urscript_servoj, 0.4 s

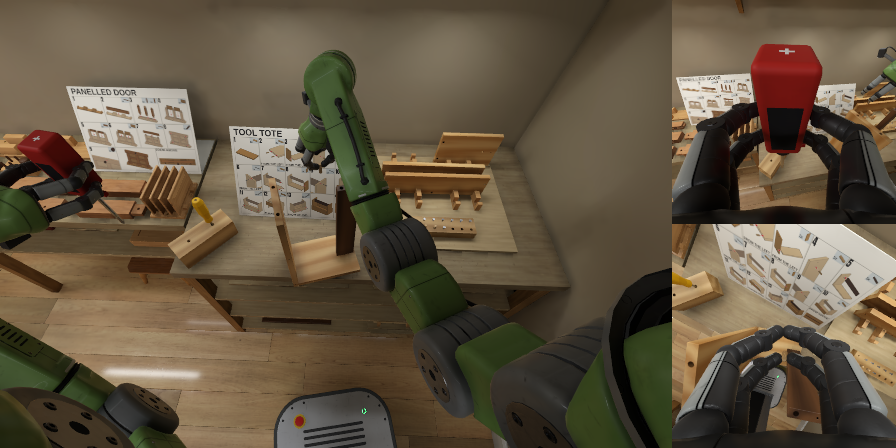R joints -15 26 43 55 53 -135 136, 651 -36 1132, 27 11 -96, 34 -94 -1, 0, tips 19 -7 146, 18 6 146, -18 10 147, -18 -10 147. L joints 52 -27 79 82 99 -111 83, 505 371 1286, 88 -32 -34, -34 -94 0, 34, tips 19 25 146, 18 -26 145, -18 -26 145, -18 25 146. Torso joints 828. Base. Camera 104 -8 1662, 55 -8 -83, -13 -99 0
servoj([-0.2587, 0.4487, 0.7521, 0.9549, 0.9207, -2.3586, 2.3819]) # right
rq_move(255) # right
set_thumb([0.019, -0.007, 0.146]) # right
set_index([0.018, 0.006, 0.146]) # right
set_middle([-0.018, 0.010, 0.147]) # right
set_ring([-0.018, -0.010, 0.147]) # right
servoj([0.9008, -0.4722, 1.3786, 1.4299, 1.7341, -1.9450, 1.4492]) # left
rq_move(185) # left
set_thumb([0.019, 0.025, 0.146]) # left
set_index([0.018, -0.026, 0.145]) # left
set_middle([-0.018, -0.026, 0.145]) # left
set_ring([-0.018, 0.025, 0.146]) # left
set_torso([0.828])
set_base([0.000, 0.000, 0.0000])

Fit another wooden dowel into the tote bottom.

servoj([-0.4195, 0.4642, 0.8174, 0.9419, 0.9669, -2.4696, 2.5297]) # right
set_thumb([0.019, -0.005, 0.145]) # right
set_index([0.018, 0.003, 0.144]) # right
set_middle([-0.018, 0.005, 0.145]) # right
set_ring([-0.018, -0.005, 0.145]) # right
servoj([0.9014, -0.4744, 1.3790, 1.4318, 1.7354, -1.9458, 1.4491]) # left
rq_move(215) # left
set_thumb([0.019, -0.012, 0.127]) # left
set_index([0.015, 0.025, 0.112]) # left
set_middle([-0.021, 0.024, 0.114]) # left
set_ring([-0.021, -0.024, 0.116]) # left
set_torso([0.829])
set_base([0.000, 0.000, -0.0001])
